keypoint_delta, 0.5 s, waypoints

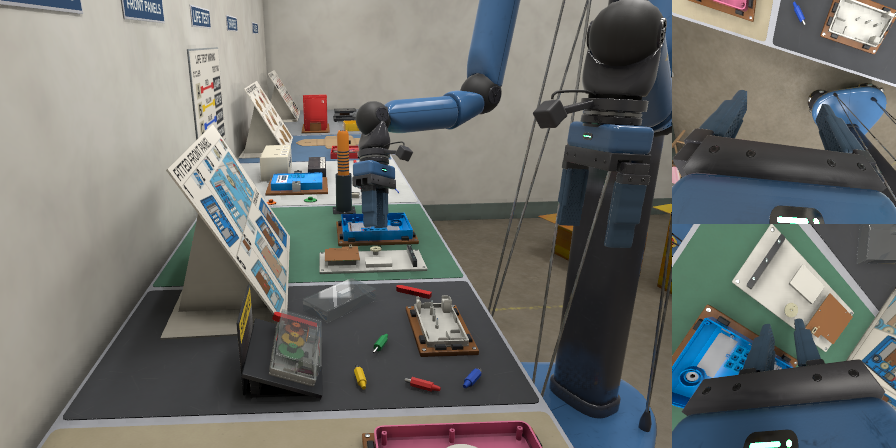R 76 363 1067, 0 90 -43, -62 -34 -71, 29. L 310 221 618, -8 99 -9, -12 8 99, 94. Base. Camera 1227, -1 32 95, 100 2 0

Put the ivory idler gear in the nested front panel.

R464515487581453452559478470 L500500500 B500500500
